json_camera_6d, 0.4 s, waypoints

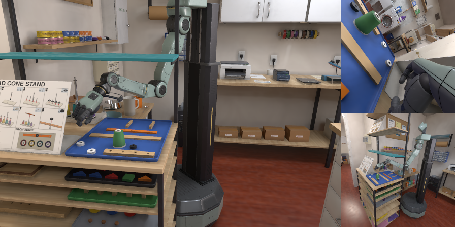R -410 54 1188, -47 87 16, -12 11 -99, 25, tips 22 26 129, 22 87 131, 8 52 90, -13 48 80. Base. Camera 1327, 0 -95 -31
{"arm": {"position": [-0.410, 0.054, 1.188], "rotation": [0.872, 0.487, -0.047, -0.118, 0.114, -0.986], "gripper": 0.025, "thumb": [0.022, 0.026, 0.129], "index": [0.022, 0.087, 0.131], "middle": [0.008, 0.052, 0.090], "ring": [-0.013, 0.048, 0.080]}, "base": [0.000, 0.000, 0.000]}

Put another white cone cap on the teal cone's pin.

{"arm": {"position": [-0.389, 0.112, 1.082], "rotation": [0.901, 0.431, 0.044, -0.097, 0.301, -0.949], "gripper": 0.025, "thumb": [0.022, 0.026, 0.129], "index": [0.022, 0.087, 0.131], "middle": [0.008, 0.053, 0.090], "ring": [-0.013, 0.049, 0.079]}, "base": [0.000, 0.000, 0.000]}
